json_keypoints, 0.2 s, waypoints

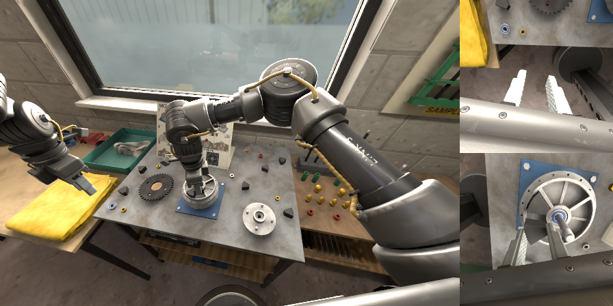R 476 65 140, 0 0 -100, 100 8 0, 32. L 430 361 250, 0 0 -100, -49 -87 0, 33. Base. Head -7 43. Camera 133 -10 615, 73 -9 -68, -12 -99 0
{"right": {"points": [476.3, 64.5, 260.4, 450.4, 62.7, 140.4, 501.9, 66.6, 140.3]}, "left": {"points": [430.5, 361.1, 370.5, 417.2, 338.1, 250.5, 443.2, 384.3, 250.5]}, "base": [0.0, 0.0, 0.000], "head": [-0.123, 0.745]}

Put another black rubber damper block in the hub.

{"right": {"points": [476.4, 63.8, 247.2, 455.4, 62.3, 127.2, 497.0, 65.5, 127.2]}, "left": {"points": [430.7, 360.9, 370.4, 417.4, 338.0, 250.5, 443.3, 384.2, 250.4]}, "base": [0.1, 0.0, 0.000]}
